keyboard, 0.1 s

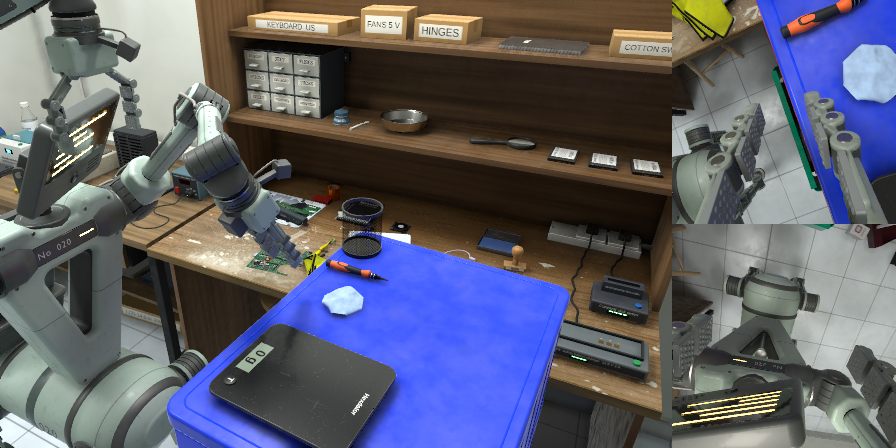R -371 279 794, 0 100 0, -46 0 -89, 116. L -96 477 775, 31 87 39, 78 0 -63, 40. Camera 838, 0 48 88, 100 0 0

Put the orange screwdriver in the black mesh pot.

L> f5 s1 q2
